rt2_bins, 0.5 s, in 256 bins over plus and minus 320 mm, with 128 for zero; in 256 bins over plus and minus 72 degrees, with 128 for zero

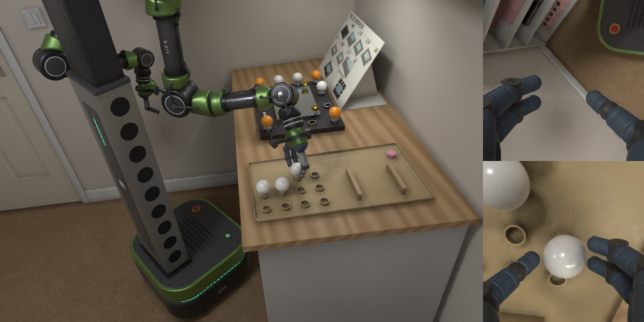R 221 -541 853, 0 0 -100, 37 93 0, 48, tips 0 -33 145, 12 32 146, -12 32 146. L 163 219 842, 39 0 -92, -92 0 -39, 46, tips 0 32 145, 12 -31 147, -12 -30 147. Base. Camera -439 -1171 1594, 46 65 -61, 75 -65 -12

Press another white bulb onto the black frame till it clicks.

0 128 128 128 128 128 128 187 128 131 128 128 125 128 128 125 128 128 128 128 128 128 128 163 128 128 128 128 128 128 128 128 128 128 128 128
